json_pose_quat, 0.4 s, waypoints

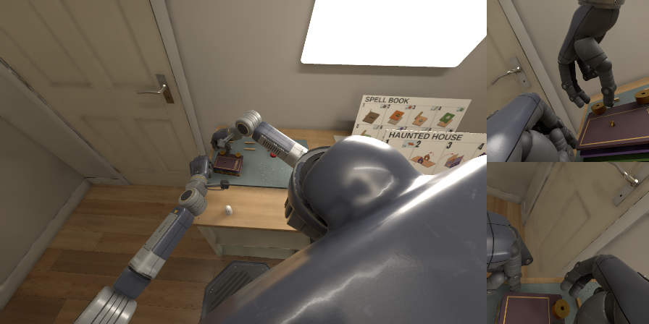R 521 -304 83, 5 5 -100, 98 17 6, 39, tips 15 20 124, 24 74 125, 6 74 126, -10 40 66, -22 39 59. L 509 -231 54, 37 -49 -79, -75 34 -57, 0, tips 21 -44 80, 18 -46 124, 6 -43 74, -10 -40 66, -22 -39 60. Base. Head -41 52. Camera 90 -52 626, 46 -41 -79, -66 -75 0
{"right": {"position": [0.521, -0.304, 0.083], "rotation": [0.001, 0.643, 0.765, 0.035], "gripper": 0.039, "thumb": [0.015, 0.020, 0.124], "index": [0.024, 0.074, 0.125], "middle": [0.006, 0.074, 0.126], "ring": [-0.010, 0.040, 0.066], "little": [-0.022, 0.039, 0.059]}, "left": {"position": [0.509, -0.231, 0.054], "rotation": [0.041, -0.472, 0.819, -0.324], "gripper": 0.000, "thumb": [0.021, -0.044, 0.080], "index": [0.018, -0.046, 0.124], "middle": [0.006, -0.043, 0.074], "ring": [-0.010, -0.040, 0.066], "little": [-0.022, -0.039, 0.060]}, "base": [0.000, 0.000, 0.000], "head": [-0.720, 0.902]}

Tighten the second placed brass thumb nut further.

{"right": {"position": [0.524, -0.308, 0.083], "rotation": [0.001, 0.605, 0.795, 0.035], "gripper": 0.032, "thumb": [0.015, 0.024, 0.124], "index": [0.024, 0.073, 0.125], "middle": [0.006, 0.071, 0.125], "little": [-0.022, 0.040, 0.059]}, "left": {"index": [0.017, -0.048, 0.125], "little": [-0.022, -0.039, 0.061]}, "head": [-0.719, 0.902]}
